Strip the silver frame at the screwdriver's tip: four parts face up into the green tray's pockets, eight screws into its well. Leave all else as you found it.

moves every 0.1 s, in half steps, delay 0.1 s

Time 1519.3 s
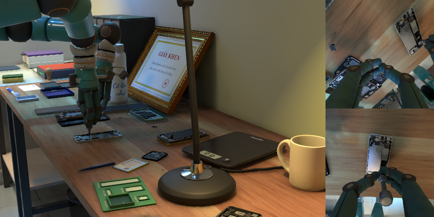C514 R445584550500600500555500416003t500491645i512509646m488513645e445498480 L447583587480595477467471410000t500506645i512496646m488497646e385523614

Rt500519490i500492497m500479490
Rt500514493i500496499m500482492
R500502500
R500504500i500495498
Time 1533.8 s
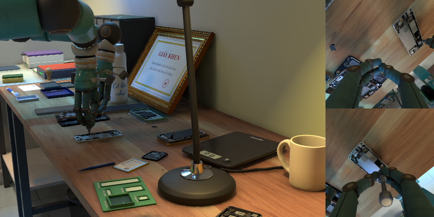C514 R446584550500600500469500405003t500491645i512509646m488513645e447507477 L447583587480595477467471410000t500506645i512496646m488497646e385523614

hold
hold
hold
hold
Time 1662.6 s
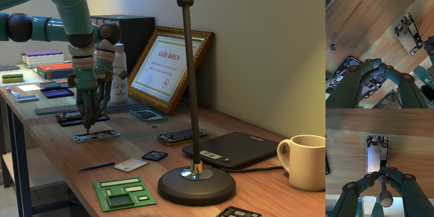C514 R444585550500600500555500416003t500491645i512509646m488513645e441487486 L447583587480595477467471410000t500506645i512496646m488497646e385523614

Rt500520489
hold
hold
hold
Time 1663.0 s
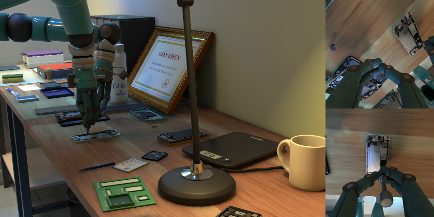C514 R444585550500600500555500416003t500491645i512509646m488513645e441487486 L447583587480595477467471410000t500506645i512496646m488497646e385523614

hold
hold
hold
hold
hold
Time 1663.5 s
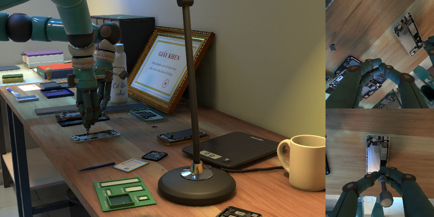C514 R444585550500600500555500416003t500491645i512509646m488513645e441487486 L447583587480595477467471410000t500506645i512496646m488497646e385523614

R498504500500470500500
R498504500500440500500
R496504499500416500500
R496504499500404500500e505510493
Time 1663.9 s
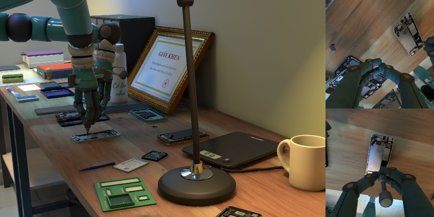C514 R443585550500600500576500435003t500491645i512509646m488513645e442490485 L447583587480595477467471410000t500506645i512496646m488497646e385523614

R496504499498398500500
R496506499498398500500
R497504496498398500500
R497504494500396500500e505512493
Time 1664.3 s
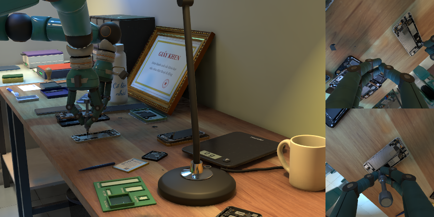C514 R443584550500600500600500494003t500491645i512509646m488513645e443491484 L447583587480595477467471410000t500506645i512496646m488497646e385523614

R497504494500396500500
R499506496498404500500
R499506496498440500500
hold
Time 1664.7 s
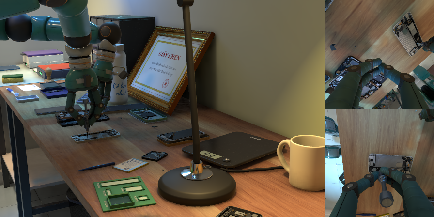C514 R442584550500600500574500567003t500491645i512509646m488513645e444494482 L447583587480595477467471410000t500506645i512496646m488497646e385523614

hold
R500504498500500502500
hold
hold
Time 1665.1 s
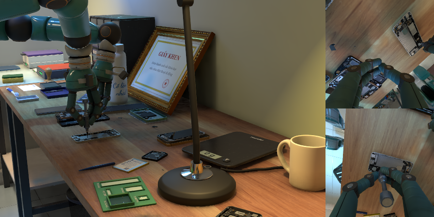C514 R442584549500600500571500571003t500491645i512509646m488513645e444494481 L447583587480595477467471410000t500506645i512496646m488497646e385523614

hold
hold
hold
hold
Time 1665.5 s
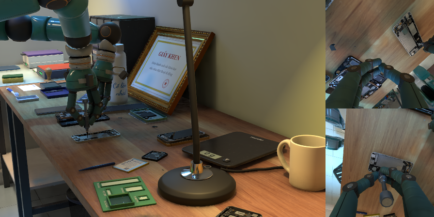C514 R442584549500600500571500571003t500491645i512509646m488513645e444494481 L447583587480595477467471410000t500506645i512496646m488497646e385523614

hold
hold
hold
hold
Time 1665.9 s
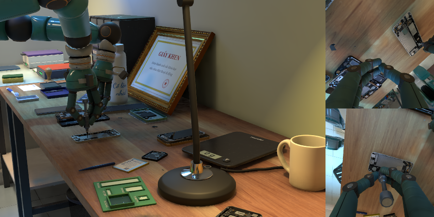C514 R442584549500600500571500571003t500491645i512509646m488513645e444494481 L447583587480595477467471410000t500506645i512496646m488497646e385523614

hold
R500504498498472500500e502502502
R501504496498440500500
R501504496498416500500e503506495
R501504496500404500500
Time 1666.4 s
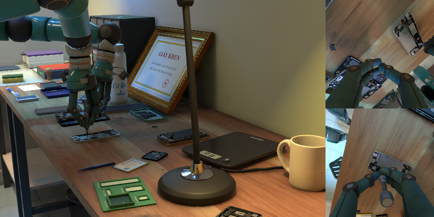C514 R442584549500600500548500588003t500491645i512509646m488513645e444495481 L447583587480595477467471410000t500506645i512496646m488497646e385523614

R501504496500398500500
R503504495498396500500e503512495
R503504495498396500500
R503506495498396500500e502506498
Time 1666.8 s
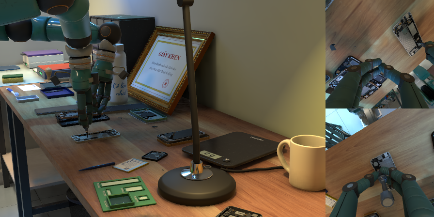C514 R442584548500600500484500599003t500491645i512509646m488513645e445497479 L447583587480595477467471410000t500506645i512496646m488497646e385523614

R504504497500396500500
R504504497500404500500
R504504497498440500500
R502504498498478500500
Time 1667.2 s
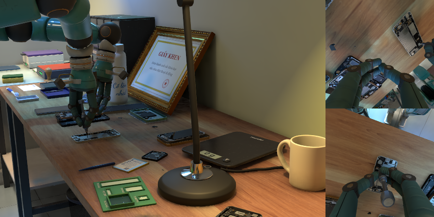C514 R443584548500600500418500557003t500491645i512509646m488513645e446499478 L447583587480595477467471410000t500506645i512496646m488497646e385523614

R500506500500496500500
hold
hold
hold
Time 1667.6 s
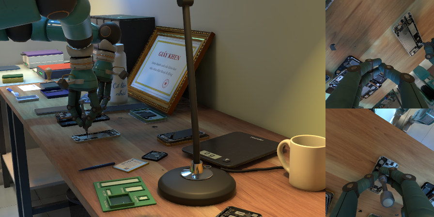C514 R443584548500600500415500553003t500491645i512509646m488513645e446499478 L447583587480595477467471410000t500506645i512496646m488497646e385523614

hold
hold
hold
hold
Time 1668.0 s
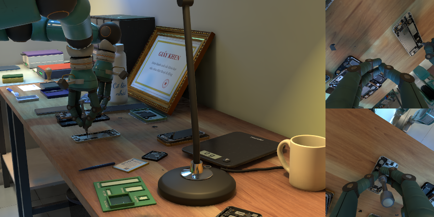C514 R443584548500600500415500553003t500491645i512509646m488513645e446499478 L447583587480595477467471410000t500506645i512496646m488497646e385523614

hold
hold
hold
hold
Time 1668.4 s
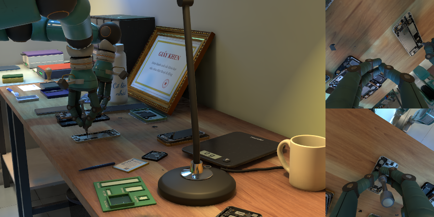C514 R443584548500600500415500553003t500491645i512509646m488513645e446499478 L447583587480595477467471410000t500506645i512496646m488497646e385523614

R502504498498472500500
R502504500498440500500e500504502
R504504499498416500500
R504504501498402500500e500504502
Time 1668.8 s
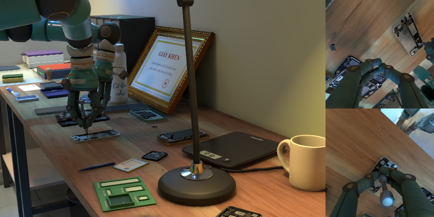C514 R444584548500600500404500526003t500491645i512509646m488513645e446500478 L447583587480595477467471410000t500506645i512496646m488497646e385523614

R504504501500396500500
R502504502500396500500
R502504502498396500500e502512500
R501504504498396500500
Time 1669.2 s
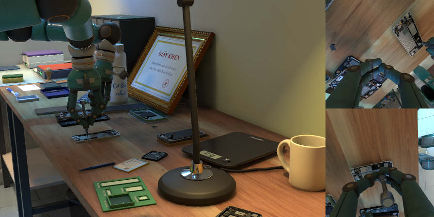C514 R444584548500600500412500453003t500491645i512509646m488513645e446502478 L447583587480595477467471410000t500506645i512496646m488497646e385523614

R501504504498396500500e501506504
R500504502500402500500
R500504500500438500500
hold
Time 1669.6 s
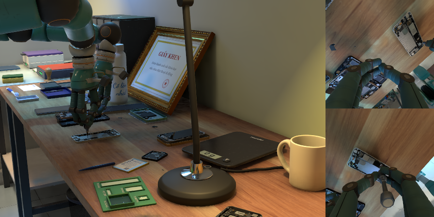C514 R444584549500600500465500406003t500491645i512509646m488513645e446503478 L447583587480595477467471410000t500506645i512496646m488497646e385523614

hold
hold
hold
hold
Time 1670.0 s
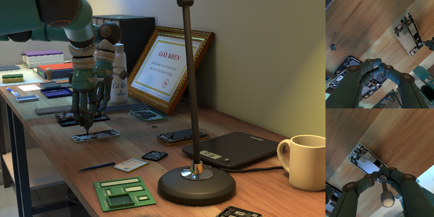C514 R444584549500600500468500405003t500491645i512509646m488513645e446503478 L447583587480595477467471410000t500506645i512496646m488497646e385523614

hold
hold
hold
hold
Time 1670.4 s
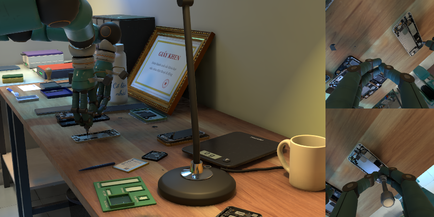C514 R444584549500600500468500405003t500491645i512509646m488513645e446503478 L447583587480595477467471410000t500506645i512496646m488497646e385523614

hold
hold
R500502500
R500500500
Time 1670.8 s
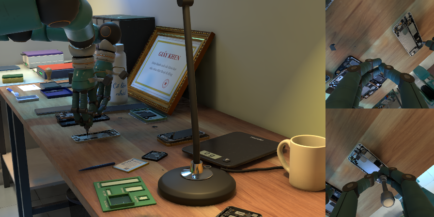C514 R444584549500600500468500405003t500491645i512509646m488513645e446503478 L447583587480595477467471410000t500506645i512496646m488497646e385523614

R500498500
R500500498t500517492i500492497m500478490
R500500498500500500500t500513494i500495498m500481491
R500502500
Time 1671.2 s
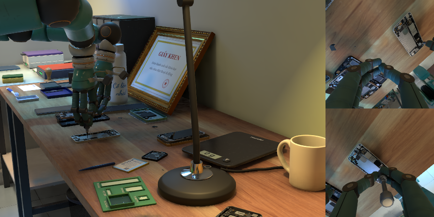C514 R444584549500600500468500405003t500491645i512509646m488513646e446503478 L447583587480595477467471410000t500506645i512496646m488497646e385523614

R500504500
R500506500
Rt500516492i500493497m500480490
Rt500518491i500492497m500479490
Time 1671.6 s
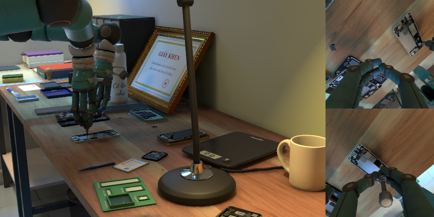C514 R444584549500600500468500405004t500490645i512509646m488513645e446503478 L447583587480595477467471410000t500506645i512496646m488497646e385523614

Rt500520489i500490496m500477489
hold
hold
hold
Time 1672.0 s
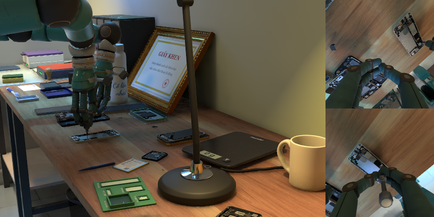C514 R444584549500600500468500405003t500491645i512509646m488513645e446503478 L447583587480595477467471410000t500506645i512496646m488497646e385523614

hold
hold
hold
hold
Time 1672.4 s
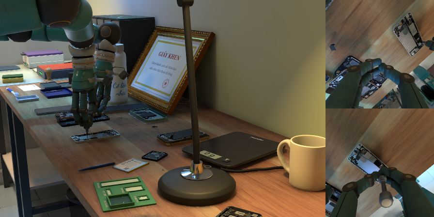C514 R444584549500600500468500405003t500491645i512509646m488513645e446503478 L447583587480595477467471410000t500506645i512496646m488497646e385523614

hold
hold
hold
R500504500
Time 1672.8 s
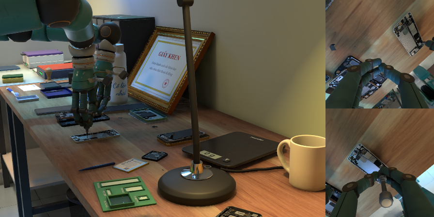C514 R444584549500600500468500405003t500491645i512509646m488513645e446503478 L447583587480595477467471410000t500506645i512496646m488497646e385523614

R500500500
R500498500
R500498500
Rt500515493i500495498m500481491
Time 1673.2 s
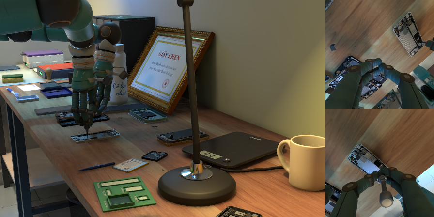C514 R444584549500600500468500405003t500491645i512509646m488513645e446503478 L447583587480595477467471410000t500506645i512496646m488497646e385523614

R500500500t500514494m500482492
R500502500
R500504500i500495498
R500504500
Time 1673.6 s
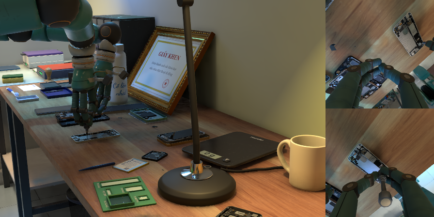C514 R444584549500600500468500405004t500490645i512509646m488513645e446503478 L447583587480595477467471410000t500506645i512496646m488497646e385523614

hold
R500504500t500517492i500494498m500481491
Rt500519490i500492497m500479490
Rt500521489i500490496m500477489
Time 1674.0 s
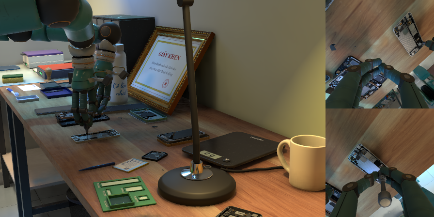C514 R444584549500600500468500405004t500490645i512509646m488513645e446503478 L447583587480595477467471410000t500506645i512496646m488497646e385523614

hold
hold
hold
hold
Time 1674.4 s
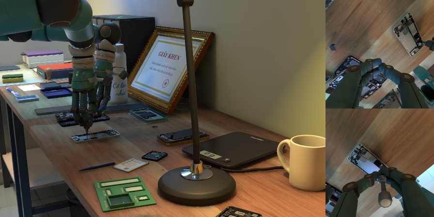C514 R444584549500600500468500405003t500490645i512509646m488513645e446503478 L447583587480595477467471410000t500506645i512496646m488497646e385523614

hold
hold
hold
hold
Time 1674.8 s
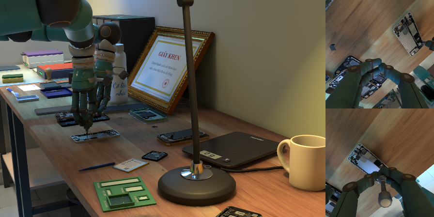C514 R444584549500600500468500405003t500490645i512509646m488513645e446503478 L447583587480595477467471410000t500506645i512496646m488497646e385523614

hold
hold
R500498500
R500494500
